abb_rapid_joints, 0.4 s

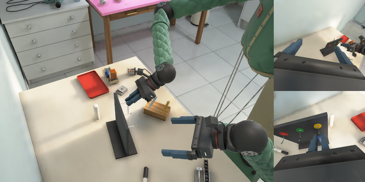R joints 69 5 -94 100 -163 75 82, 714 319 164, 73 31 -61, 39 -92 0, 13. L joints -4 28 50 130 68 -82 160, 547 624 358, 90 -20 -39, -21 -98 0, 110. Torso joints 774. Camera 613 1042 939, 6 -71 -70, -99 -11 2
T_ROB_R: MoveAbsJ [69.4,4.6,-94.4,99.8,-163.3,75.4,81.6], vmax, fine, tool0;
T_ROB_R: g_MoveTo 12.6;
T_ROB_L: MoveAbsJ [-4.0,28.2,50.0,129.9,68.0,-81.6,160.4], vmax, fine, tool0;
T_ROB_L: g_MoveTo 110.0;
Set_torso [773.6];

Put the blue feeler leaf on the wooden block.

T_ROB_R: MoveAbsJ [65.3,7.6,-90.4,105.1,-163.7,76.2,90.5], vmax, fine, tool0;
T_ROB_R: g_MoveTo 8.8;
T_ROB_L: MoveAbsJ [-3.9,28.3,50.0,130.0,68.0,-81.7,160.4], vmax, fine, tool0;
